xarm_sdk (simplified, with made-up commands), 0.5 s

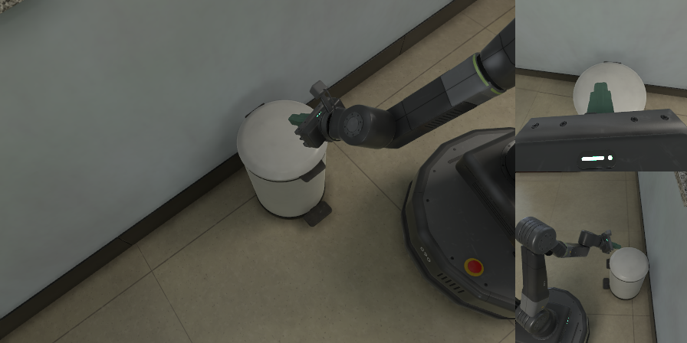R 364 501 581, 70 36 -61, 45 -89 0, 0. Camera -82 664 1332, 43 -4 -90, -38 -91 -14
arm.set_servo_cartesian([364.2, 500.9, 580.8, -179.6, -52.3, 26.6])
arm.set_gripper_position(0)

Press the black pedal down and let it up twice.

arm.set_servo_cartesian([277.3, 475.9, 493.3, -180.1, -52.1, 27.5])
arm.set_gripper_position(2)
